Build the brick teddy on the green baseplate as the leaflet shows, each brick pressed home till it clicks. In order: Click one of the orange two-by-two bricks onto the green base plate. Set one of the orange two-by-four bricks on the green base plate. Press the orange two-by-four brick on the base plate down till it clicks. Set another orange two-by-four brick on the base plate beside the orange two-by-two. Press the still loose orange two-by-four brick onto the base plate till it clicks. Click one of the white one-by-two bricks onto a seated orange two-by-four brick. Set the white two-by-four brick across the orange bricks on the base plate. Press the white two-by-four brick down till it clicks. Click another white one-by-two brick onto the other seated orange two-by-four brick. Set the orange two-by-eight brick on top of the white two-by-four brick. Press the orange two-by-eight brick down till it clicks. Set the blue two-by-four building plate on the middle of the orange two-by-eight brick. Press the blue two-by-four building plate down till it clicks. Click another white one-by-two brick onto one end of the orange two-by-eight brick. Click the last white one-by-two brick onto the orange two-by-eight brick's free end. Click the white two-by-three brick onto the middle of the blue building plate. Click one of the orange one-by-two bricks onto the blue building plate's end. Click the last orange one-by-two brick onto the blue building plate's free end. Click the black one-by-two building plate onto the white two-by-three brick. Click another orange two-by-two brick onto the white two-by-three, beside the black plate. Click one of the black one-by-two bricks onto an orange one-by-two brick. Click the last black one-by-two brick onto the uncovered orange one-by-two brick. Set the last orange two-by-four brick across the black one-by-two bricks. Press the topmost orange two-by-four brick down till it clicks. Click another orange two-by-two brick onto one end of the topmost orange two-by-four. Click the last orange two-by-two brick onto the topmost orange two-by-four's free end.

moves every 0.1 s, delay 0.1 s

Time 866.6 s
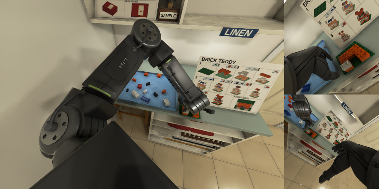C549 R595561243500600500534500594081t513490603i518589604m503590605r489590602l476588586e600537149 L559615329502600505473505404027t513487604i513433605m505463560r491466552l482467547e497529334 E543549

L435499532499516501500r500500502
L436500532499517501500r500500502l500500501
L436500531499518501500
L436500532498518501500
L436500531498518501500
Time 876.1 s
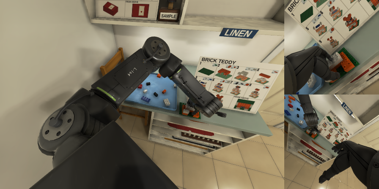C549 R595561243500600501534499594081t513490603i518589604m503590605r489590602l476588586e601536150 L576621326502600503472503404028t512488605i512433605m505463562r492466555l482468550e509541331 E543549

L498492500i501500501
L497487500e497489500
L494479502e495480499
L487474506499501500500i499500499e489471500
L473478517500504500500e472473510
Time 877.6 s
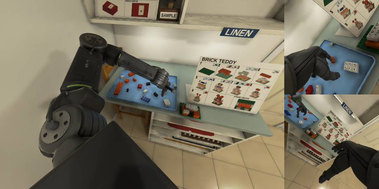C549 R595561243500600500534500594081t513490603i518589604m503590605r489590602l476588586e601537149 L534613353500600499442499419028t512488605i512434605m505463562r492466555l482468550e452541343 E543549

L443503537501513500500e436519477
L444503536500512500500e444517475
L447505535500510500500
L458510527500507500500
L473513518
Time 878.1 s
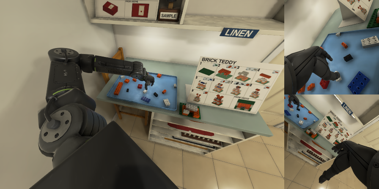C549 R595561243500600500534500594081t513490603i518589604m503590605r489590602l476588586e601537149 L511615369500600499429500430028t512488605i512434605m505463562r492466555l482468550e425550334 E543549

L487512508
hold
hold
hold
L499499499
hold
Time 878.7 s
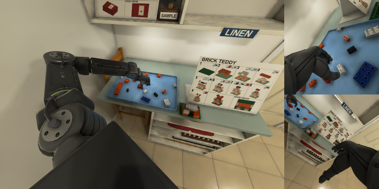C549 R595561243500600500534500594081t513490603i518589604m503590605r489590602l476588586e601537149 L506618372500600500427500431028t512488605i512434605m505463562r492466555l482468550e421552332 E543549

hold
hold
hold
hold
L501499499
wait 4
L500505499
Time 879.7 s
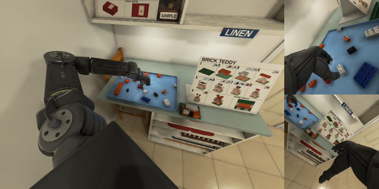C549 R595561243500600500534500594081t513490603i518589604m503590605r489590602l476588586e601537149 L506618372500600500427500431028t512488605i512434605m505463562r492466555l482468550e421552332 E543549

L500516499
L499525499
L499530499
L499524499
L500514499
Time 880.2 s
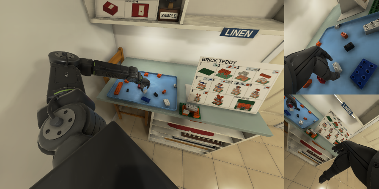C549 R595561243500600500534500594081t513490603i518589604m503590605r489590602l476588586e601537149 L506626372500600499427500432028t512488605i512434605m505463562r492466555l482468550e423552333 E543549

L500505499
hold
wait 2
Lt500495500i500505500
L499500499
L499501499t500495500i500505500
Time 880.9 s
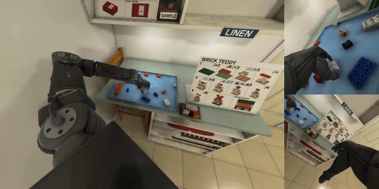C549 R595561243500600500534500594081t513490603i518589604m503590605r489590602l476588586e601537149 L506629372500600500427500431026t512487605i512435605m505463562r492466555l482468550e424553334 E543549

Lt500496500i500505500
Lt500496500i500505500
Lt500496500i500505500
L500492500t500494499i501507499
L500481500t502481495i503519494m500500498r500500498l500499499
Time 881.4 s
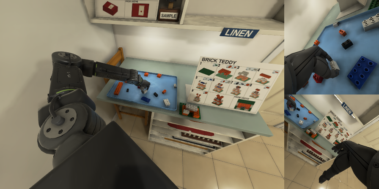C549 R595561243500600500534500594081t513490603i518589604m503590605r489590602l476588586e601537149 L506629372500600500427500431018t512482605i512441606m506463562r492466555l482468550e424553334 E543549

L505469496500502500500t503470489i505529488m500500497l500500498
L515461488500507500500t503469487i505530486r500500497l501500498
L527463480500512500500t503468487i505531486m500500497l501500498
L540473472500517500500r500500498l501500498
L547485467500519500500m500500497r500500498l500500498
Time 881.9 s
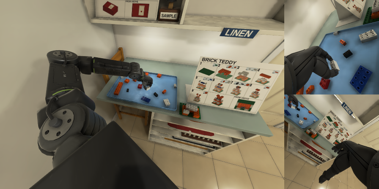C549 R595561243500600500534500594081t513490603i518589604m503590605r489590602l476588586e601537149 L512617368500600500422500438015t512480604i514442605m506463558r492466552l483467547e423551333 E543549

L551493465500521500500r500500498l500500498
L552496464500522500500
L551498464500523500500m500500498r500500498l500499498
L551498463500523500500
L551498464500523499500
